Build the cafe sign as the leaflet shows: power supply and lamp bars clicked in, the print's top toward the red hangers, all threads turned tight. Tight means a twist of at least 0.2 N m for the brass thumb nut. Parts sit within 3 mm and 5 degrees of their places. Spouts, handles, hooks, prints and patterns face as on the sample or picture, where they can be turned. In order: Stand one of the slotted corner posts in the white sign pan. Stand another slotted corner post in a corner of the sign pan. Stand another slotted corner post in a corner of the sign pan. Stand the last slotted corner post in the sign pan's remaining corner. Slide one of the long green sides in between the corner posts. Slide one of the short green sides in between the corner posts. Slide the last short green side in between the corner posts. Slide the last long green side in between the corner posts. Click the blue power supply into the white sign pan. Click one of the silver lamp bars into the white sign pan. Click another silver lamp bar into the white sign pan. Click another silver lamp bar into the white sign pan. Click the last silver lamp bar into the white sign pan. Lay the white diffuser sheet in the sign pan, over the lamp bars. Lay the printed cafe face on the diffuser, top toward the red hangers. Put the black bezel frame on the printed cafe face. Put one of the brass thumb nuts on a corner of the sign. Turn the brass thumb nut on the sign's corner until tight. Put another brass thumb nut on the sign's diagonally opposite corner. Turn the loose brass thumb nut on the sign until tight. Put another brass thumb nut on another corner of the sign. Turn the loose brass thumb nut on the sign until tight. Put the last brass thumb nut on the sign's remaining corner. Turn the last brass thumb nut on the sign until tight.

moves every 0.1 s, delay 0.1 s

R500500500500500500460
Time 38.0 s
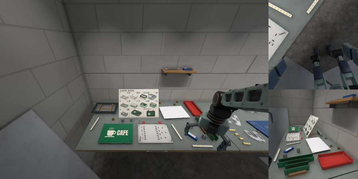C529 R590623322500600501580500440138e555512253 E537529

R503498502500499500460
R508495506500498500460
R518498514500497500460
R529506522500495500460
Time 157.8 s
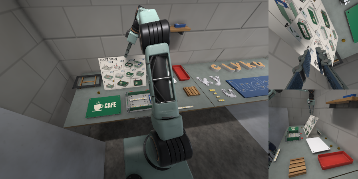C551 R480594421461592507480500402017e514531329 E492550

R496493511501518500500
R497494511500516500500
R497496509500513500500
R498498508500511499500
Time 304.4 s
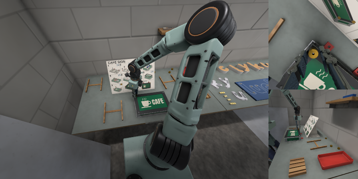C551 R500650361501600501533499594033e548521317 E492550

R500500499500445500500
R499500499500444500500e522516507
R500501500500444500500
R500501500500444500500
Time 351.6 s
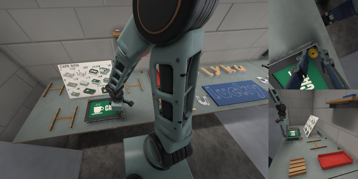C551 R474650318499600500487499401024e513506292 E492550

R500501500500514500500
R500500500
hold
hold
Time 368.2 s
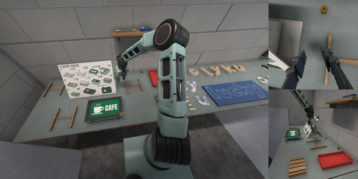C551 R466648405482594528584500554041e530532331 E492550

R494508556507496504500
R494510556507495504500
R494512552506495504500
R495513544505496504500
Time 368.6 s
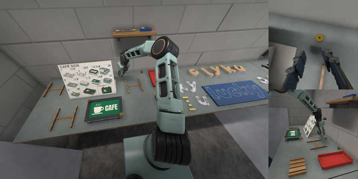C551 R464652430475591534580500560041e531549342 E492550

R496512529504498503500
R497511517503499502500
R497506507
hold
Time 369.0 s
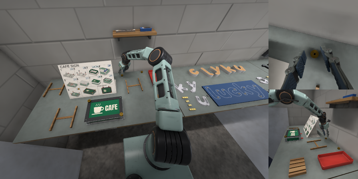C551 R463657441471588537578500562041e530562348 E492550

hold
hold
R499505499501500501500
R499510499
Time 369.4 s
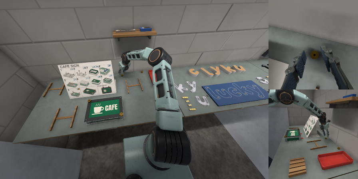C551 R463657441470588537578500562041e530563348 E492550

R499515500
R499517500
R500515500
R501510500
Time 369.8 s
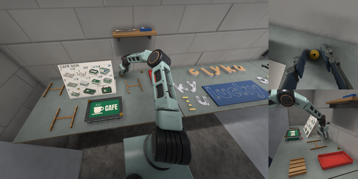C551 R462663441470588538578500562041e530566349 E492550

R500505500
hold
hold
R500500500500500500460
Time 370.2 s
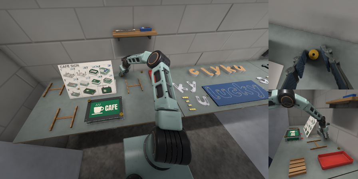C551 R463665441470587538578500562041e529567349 E492550

R500500500500500500460
R500500500500500500460
hold
hold
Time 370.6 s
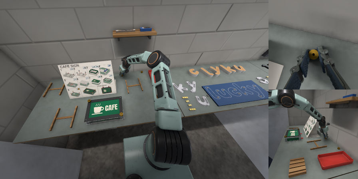C551 R463665441470587538578500562025e529567349 E492550

hold
hold
hold
R500494495500498500500
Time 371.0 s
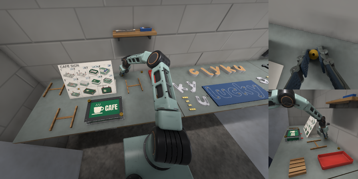C551 R463665441470587538578500562024e529567349 E492550

R501487488500496500500
R502480474500491500500e523479492
R502477459500485500500
R504478449500481500500
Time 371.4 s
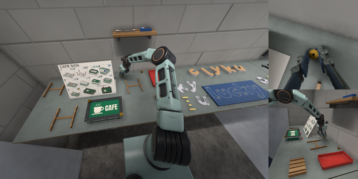C551 R463659433466587535572499570024e534561347 E492550

R503480446499480500500
R503483445499480500500
R503484444499479500500
R503486445499479500500
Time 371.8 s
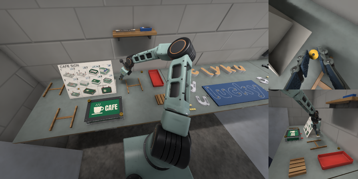C551 R465651410458587525549498587024e549549340 E492550

R503488445498480500500e534498486
R504490445498480500500e532500486
R504491444499479500500e529500486
R503492444500479500500
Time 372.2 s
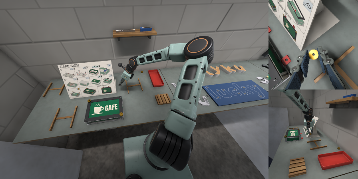C551 R467646386454588511522499598024e562546333 E492550

R503494445499479500500
R503498449499481500500
R503502454499483500500
R502506468499488500500
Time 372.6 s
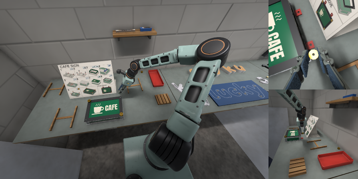C551 R468645363453588498493499600024e571545327 E492550

R501508483499493500500
R500506493
R500502498
hold
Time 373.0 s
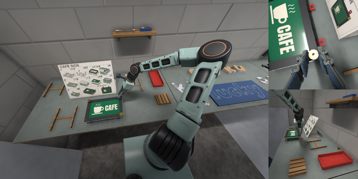C551 R469647356453588493484500599024e573546327 E492550

hold
R500503500
R500506500499500500500
R499506500
R500505501
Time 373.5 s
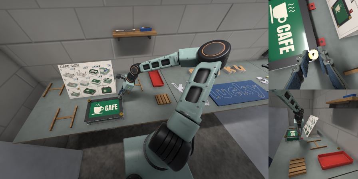C551 R469649356453588492484500599024e573547328 E492550

hold
R499501500
hold
hold
